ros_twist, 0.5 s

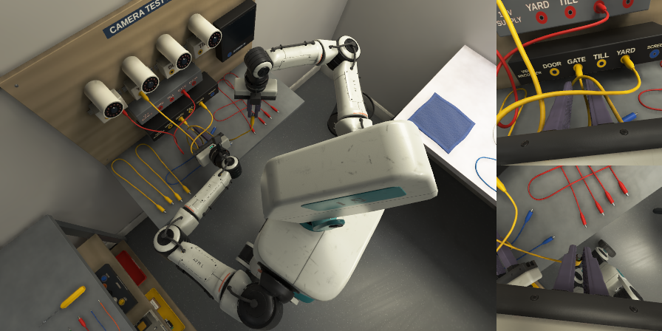R 395 -246 197, -1 0 -100, -83 -56 0, 12. L 573 -99 90, 91 -22 -35, -24 -97 -1, 24. Base. Camera 149 198 1038, 16 -30 -94, -82 -57 4

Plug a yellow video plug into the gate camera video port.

right_twist: {linear: {x: 0.000, y: 0.000, z: 0.000}, angular: {x: 0.00, y: 0.00, z: 0.00}}
right_gripper: {position: 0.000}
left_twist: {linear: {x: -0.189, y: 0.044, z: 0.031}, angular: {x: 0.00, y: 0.00, z: -0.97}}
left_gripper: {position: 0.024}
cmd_vel: {linear: {x: 0.000, y: 0.000}, angular: {z: 0.000}}
